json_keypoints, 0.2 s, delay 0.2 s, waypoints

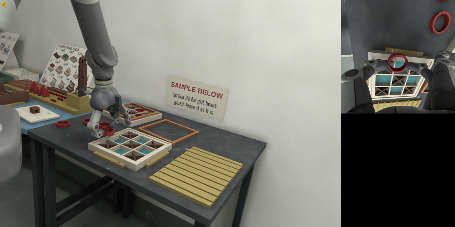R 442 277 55, 13 10 -99, 78 60 16, 45, tips 0 -36 159, 30 105 172, 0 32 161, -30 98 174. Camera 175 -613 447, 49 81 -31, 87 -48 11
{"arm": {"points": [427.2, 265.0, 173.5, 416.9, 257.4, 49.8, 467.7, 296.4, 60.2], "thumb": [0.0, -36.2, 159.3], "index": [30.3, 105.4, 171.9], "middle": [0.0, 31.9, 161.0], "ring": [-30.3, 97.6, 174.5]}}

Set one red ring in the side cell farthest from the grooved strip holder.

{"arm": {"points": [463.6, 247.9, 157.3, 462.5, 247.8, 34.6, 505.9, 272.7, 44.8], "thumb": [0.0, -34.2, 158.3], "index": [30.3, 108.5, 169.6], "middle": [0.0, 25.8, 158.9], "ring": [-30.3, 99.1, 174.3]}}
